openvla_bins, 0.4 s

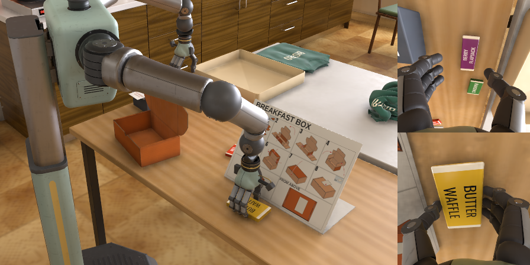R 161 235 1552, 0 87 50, -66 37 -65, 71, tips 0 -49 145, 23 40 147, 0 41 147, -23 41 147. L -64 -283 2208, 0 87 50, 76 -32 56, 75, tips 0 47 145, 23 -45 146, 0 -46 146, -23 -46 147. Base. Camera 1011, 0 -86 -51

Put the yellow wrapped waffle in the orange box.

129 111 118 128 128 128 113 128 132 128 128 126 127 128 127 127 128 127 127 128 128 128 128 128 128 154 128 128 128 128 128 128 128 128 128 128 128 128 128 128 128
